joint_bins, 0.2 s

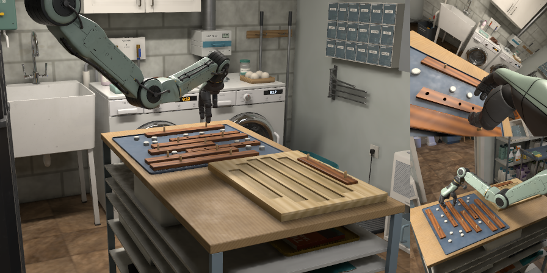R joints -27 41 66 30 -85 -52, 646 409 97, 1 0 -100, 14 99 1, 43, tips 20 25 149, 31 88 150, 8 87 150, -13 48 79. Torso joints 705. Base. Camera 27 -1492 568, 30 92 -27, 95 -31 0

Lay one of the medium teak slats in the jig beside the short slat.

114 140 105 130 132 116 97 128 128 128 128 128 128 128 128 128 128 128 128 128 128 128 128
